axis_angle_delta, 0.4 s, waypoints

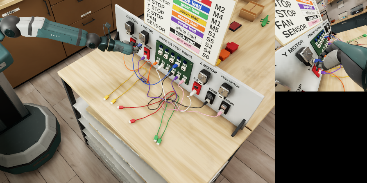R 618 690 154, 2 90 -43, 100 -3 -1, 4, tips 15 33 125, 16 60 126, 6 44 65. Base. Camera 1322 17 1009, -45 42 -78, 69 72 -1

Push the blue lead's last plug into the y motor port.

position: 0.0 0.1 0.0; rotation: 0.03 -0.34 -0.94 0.1; gripper: 0.0; thumb: 0.2 1.0 -0.2; index: 0.1 -1.0 -0.3; middle: 0.0 0.0 0.0
base: 0.0 0.0 0.0
